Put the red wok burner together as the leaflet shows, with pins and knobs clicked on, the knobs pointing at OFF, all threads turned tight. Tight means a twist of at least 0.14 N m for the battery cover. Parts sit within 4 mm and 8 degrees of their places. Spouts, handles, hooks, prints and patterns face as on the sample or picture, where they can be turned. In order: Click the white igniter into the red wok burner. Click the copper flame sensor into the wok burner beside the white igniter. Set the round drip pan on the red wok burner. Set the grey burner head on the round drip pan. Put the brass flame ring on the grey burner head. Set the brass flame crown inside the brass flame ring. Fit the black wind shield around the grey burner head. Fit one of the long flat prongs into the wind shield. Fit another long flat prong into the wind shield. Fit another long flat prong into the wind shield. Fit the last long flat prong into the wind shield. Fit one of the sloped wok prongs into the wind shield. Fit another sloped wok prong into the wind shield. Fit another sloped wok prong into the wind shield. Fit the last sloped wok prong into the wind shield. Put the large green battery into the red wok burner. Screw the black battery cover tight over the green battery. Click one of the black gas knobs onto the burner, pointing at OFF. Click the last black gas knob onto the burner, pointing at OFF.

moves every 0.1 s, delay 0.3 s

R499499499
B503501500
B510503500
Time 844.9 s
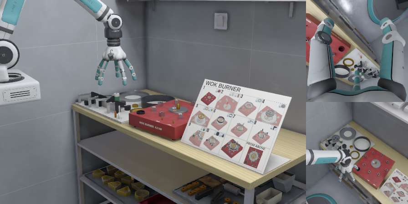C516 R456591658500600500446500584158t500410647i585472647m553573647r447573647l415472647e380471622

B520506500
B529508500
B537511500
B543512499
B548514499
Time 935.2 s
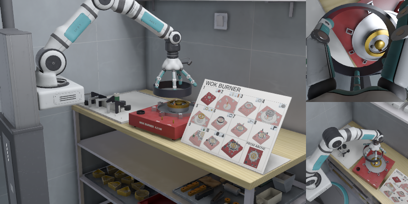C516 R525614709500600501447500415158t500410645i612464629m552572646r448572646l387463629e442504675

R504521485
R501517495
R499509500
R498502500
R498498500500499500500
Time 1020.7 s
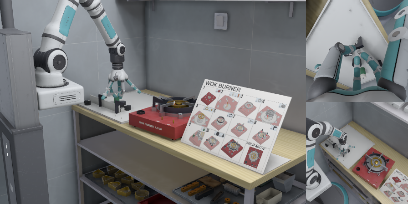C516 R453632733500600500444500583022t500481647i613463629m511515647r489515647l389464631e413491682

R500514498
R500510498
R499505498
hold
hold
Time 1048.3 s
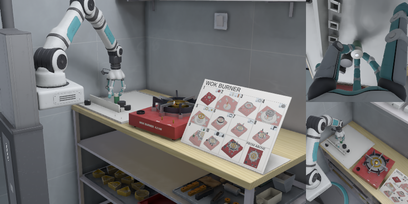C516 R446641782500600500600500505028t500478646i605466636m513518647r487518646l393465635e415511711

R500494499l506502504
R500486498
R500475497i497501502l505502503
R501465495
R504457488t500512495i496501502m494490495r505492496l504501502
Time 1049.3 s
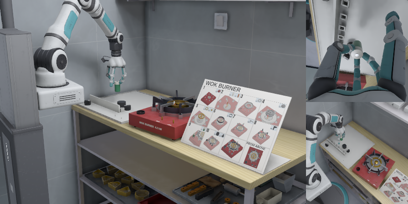C516 R449617773500600500600500505027t500478646i596469642m513518646r487518646l407470643e411498696

R522496441i497501501
R522499441i497501501
R522499441
R522499441
R522499441
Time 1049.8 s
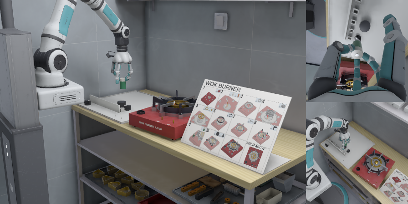C516 R461611743500600501600500505027t500479646i591471644m513518647r488518646l411471645e410488678

R522499440
R523500440
R523500441
R522501442
R521503443
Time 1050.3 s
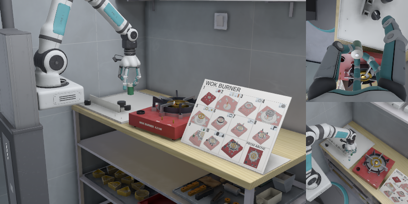C516 R473611712500600501600500505027t500479646i589471645m513518646r488518646l411471645e408484665

R519508450
R515514461
R510518476
R504519490
R501514497
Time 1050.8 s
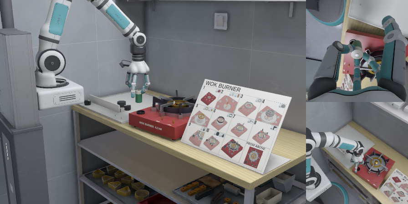C516 R483615685500600501600500505027t500479646i589471645m513518646r488518646l411471645e412484658

hold
hold
hold
R499499500
hold
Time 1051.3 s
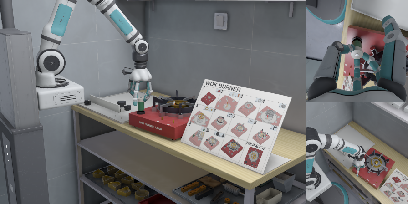C516 R485621682500600500600500505027t500479646i589471645m513518646r488518646l411471645e416486659

R499500500
hold
R499499500
hold
hold
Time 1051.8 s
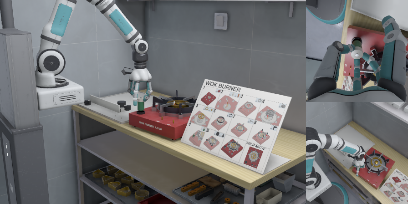C516 R484621682500600500600500505027t500479646i589471645m513518646r488518646l411471645e416486659

R499499499
R499501499501500499500
R499504499
R499505498
R499505498
R499504499
R499504500
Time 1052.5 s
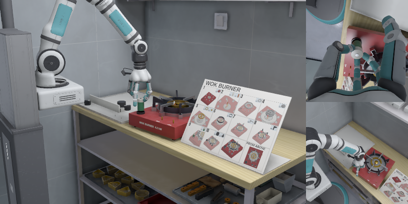C516 R484622682501600501600499505027t500479646i589471645m513518646r488518646l411471645e417486659

R499504499
R500504499
R500504499
R499504499
R499504499
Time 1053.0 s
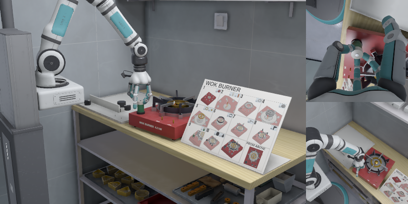C516 R484625682501600501600499505027t500479646i589471645m513518646r488518646l411471645e419487660

R499504499
R499504499
R499505499
R499505499
R500504499
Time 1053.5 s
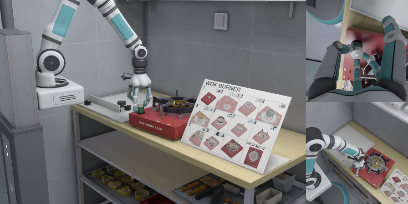C516 R484628682501600501600499505027t500479646i589471645m513518646r488518646l411471645e421488661

R500504499
R500504499
R499504500
R499504500
R499504499
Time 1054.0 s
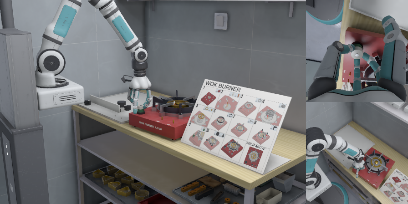C516 R484631682501600501600499505027t500479646i589471645m513518646r488518646l411471645e423489662

R499504499
R499504499
R499504499
hold
R499501499
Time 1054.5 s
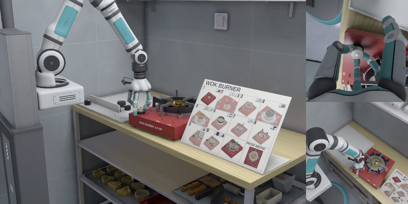C516 R484634682501600501600499505027t500479646i589471645m512518646r487518646l411471645e425490662

hold
hold
R500499499
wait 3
Rt500513494
R499500499t500506497m496494497r503495497
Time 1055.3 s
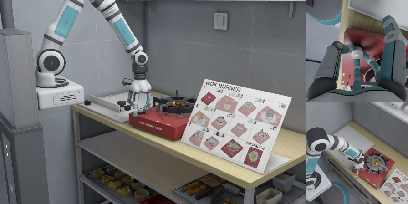C516 R484634682501600501600499505027t500478646i589471645m513518646r488518646l411471645e426490662

Rt500500499m500500501r500500501
R498501500t500499500m500501500r500501500
Rm501501500r500501500
R499500499t500499500r500501499
Rt500499500m501501500r499501500
Rt500495500i503499499m503504500r497504500l497499499
Rt500495500i512496494m503504499l487496493
Ri513496492l485495491
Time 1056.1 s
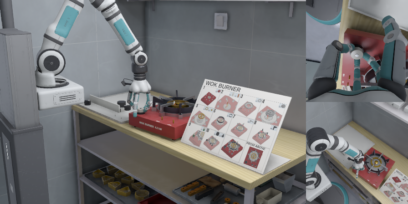C516 R484635683501600501600499505032t500476646i589471645m514519647r486520646l411471645e426490662

Ri515495489m502502500l487496492
Ri512496491l489497492
Ri510497492l491497492
Ri507498495l495498495
Rl496499497
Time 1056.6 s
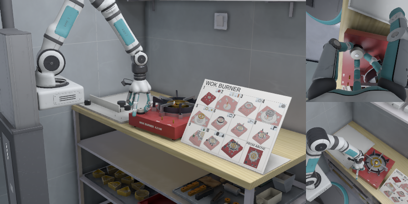C516 R484635683501600501600499505041t500471646i606466635m517523646r484523646l394466636e426490663

R499495499l493498494
R499490499l494498494
R499482499l497499497
R500474499
R500469499l497499497
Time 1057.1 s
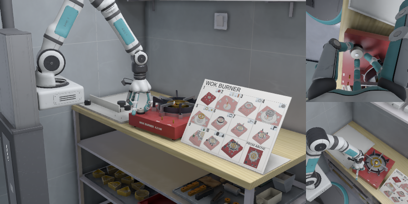C516 R484633682501600501600499505042t500471646i613464629m517524647r484523646l388464630e424489662

R500469499500500501500l497499497
R499474499
R499481499499500501500
R500489499
hold
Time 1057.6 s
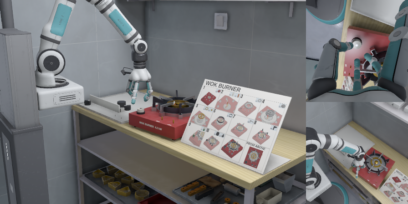C516 R484618682500600501600499505042t500471646i613464629m517524647r484523646l388464630e414485659

R500499499
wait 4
R500499499
hold
hold
hold
Rt500496502i498500501m502503501r497503502l501500500
Rt500480506i492502507m511516505r488516505l507502506
Rt500462505i482505513m524533505r475534505l517505512
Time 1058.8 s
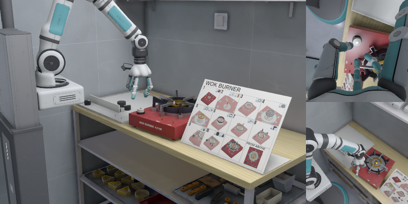C516 R484616682500600500600500505042t500471646i613464629m517524647r484523646l388464630e413484658

Rt500452501i477508515m531543500r469543500l521507513
Rt500458495i479507511m526536495r474536495l518506509
Rt500474494i488504506
Rt500488496
hold
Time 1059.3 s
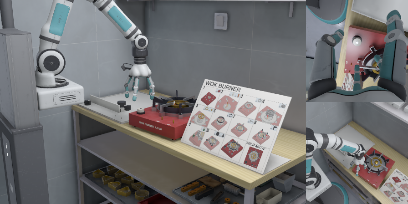C516 R484616682500600500600500505141t500422651i591470644m546564651r454564651l411471647e413484658

hold
hold
Rt500501500i499500500r500499500l501500500
R498494504500498500500t500506500i496501500m498497500r502497500l504501500
R495489511500496500500t500510500i493502500m496494500r504494500l507502500
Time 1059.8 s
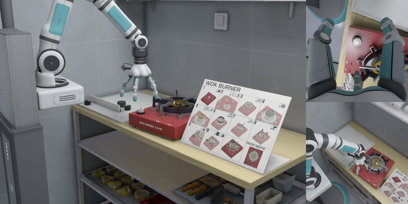C516 R484616682500600500600500505158t500410646i586472647m553573647r447573647l415472646e413484658

R490489523500492500500t500512500i491503500m494492500r506492500l509503500
R486492534501487500500t500510500i490504500m494491500r506492500l510504500
R483495545501482500500t500507500i490504500m494491500r506491500l510504500
R480497553500479500500t500505500i490503500m494491500r506491500l511504500
R478498557500477500500t500504500i490503500m493491500r507491500l511503500
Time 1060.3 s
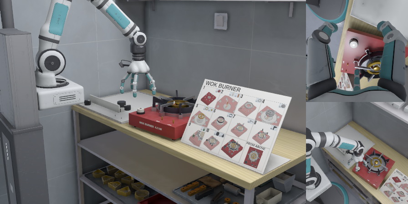C516 R480612692500600500598500517141t500423647i576475647m547564647r453564647l425475647e409484660

R478499558501476500500t500505500i490503500m493491500r507491500l511503500
R478499558501476500500t500506500i490503500m493491500r507491500l511503500
R478499558501477501500t500507500i490503500m493491500r507491500l511504500
R478499558501477501500t500508500i489503500m493491500r507491500l511504500
R478502557501476500500t500509500i489504500m493491500r507491500l511504500
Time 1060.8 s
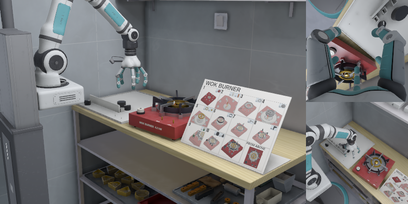C516 R469611723501600500583500556114t500431647i561480647m537551647r463551647l441481647e409485669

R479510555501476500500t500509500i489504500m493490500r507490500l511504500
R480520552501477500500t500509500i489504500m493490500r507490500l512504500
R484533542501477500500t500509500i489504500m493490500r507490500l512504500
R488543530501478500500t500510500i489504500m497495500r503495500l505501500
R493545517501481500500t500510500i494502500m497495500r503495500l505501500
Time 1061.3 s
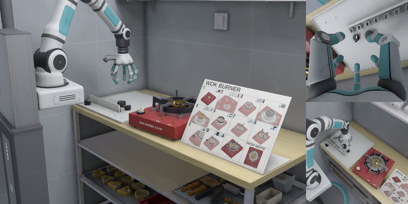C516 R458616754500600500551500586083t500444647i546485647m527538647r473538647l456486647e412492686

R497540508501485500500t500511500i495501500m498497500r502497500
R499530502501491500500i498500500m499499500r501499500l501500500
R500520500501496500500t500504499i493502498m496494498r504494498l507502498
R500509499t500501500i499500500m499499500r501499500l501501500
R500502498t500501500
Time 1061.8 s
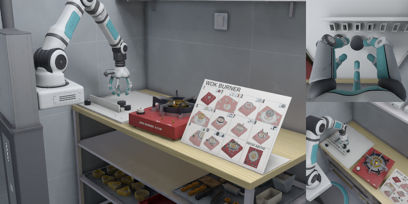C516 R454637763500600500522500598061t500459647i536488647m522530647r478530647l464488647e417503700

Rt500505499i497501499m498497499r502497499l503501499
Rt500501500i501500500m501501500r499501500l499499500
Rt500502500
hold
R500502499
R499507499
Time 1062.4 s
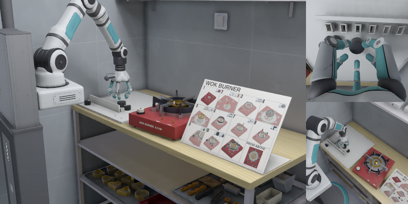C516 R454640763500600500521500598054t500463646i532489646m520528646r480528646l467489646e418504701

R499511499
R500515499i501500500
R500515499
R500512498
R500507498500500500500
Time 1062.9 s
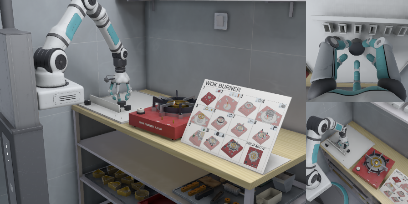C516 R454643764500600500521500598057t500464646i534489647m521529646r479529646l466488646e419506704

hold
hold
R499499499
hold
Rt500503500i497501500m498498500r502498500l502501500
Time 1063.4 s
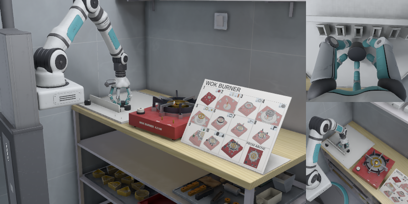C516 R454648763500600500521500598057t500464646i535489647m522529646r479529646l466488646e420508705

R500499499t500505500i495501500m497496500r503496500l504502500
hold
Rt500505500i495501500m497496500r503496500l504501500
Rt500505500i495502500m497496500r501499500l504501500
Rt500501500i499500500m500499500l500500501
Rt500504498i495502498m497495498r504495498l505502498
